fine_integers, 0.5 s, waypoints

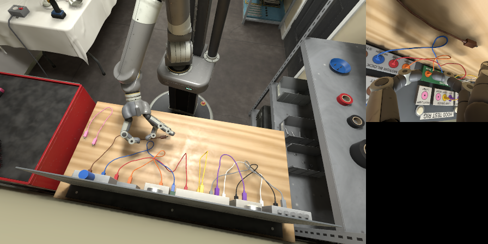R 536 -5 945, 64 38 -67, -61 78 -14, 20, tips 0 -23 158, 30 124 157, 0 21 160, -30 123 159. Base. Camera 760 216 1666, -45 -11 -89, -30 95 3
53617,-458,94459,-8255,21649,1716,2036,0,-2303,15815,3034,12433,15733,0,2062,16014,-3034,12267,15885,0,0,0

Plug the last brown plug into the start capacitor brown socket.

49699,1897,91618,-15861,20192,3586,2022,0,-2352,15806,3034,12467,15667,0,2055,16022,-3034,12534,15619,5,0,2
